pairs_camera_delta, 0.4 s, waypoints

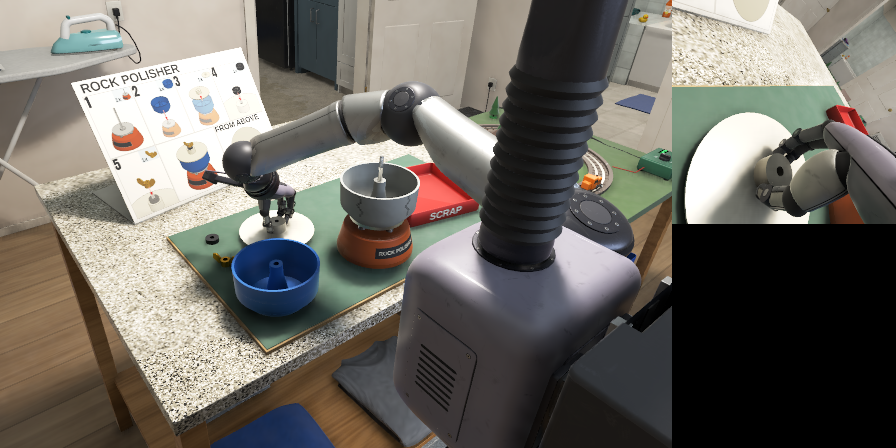R -119 -3 1022, -3 84 54, 51 -45 73, 29, tips 13 18 104, 20 60 105, 5 61 105, -9 36 47. Base. Camera 1471, 3 -84 -54

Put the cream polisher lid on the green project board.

position x=+1 y=-14 z=-8 rotation rx=+0.0 ry=-0.1 rz=+0.0 grip=+11 thumb thumb_x=+0 thumb_y=-7 thumb_z=+0 index index_x=+0 index_y=+8 index_z=+0 middle middle_x=+0 middle_y=+7 middle_z=+0 ring ring_x=+0 ring_y=+0 ring_z=+1 | base forward=+0 left=+0 turn_left=+0.0
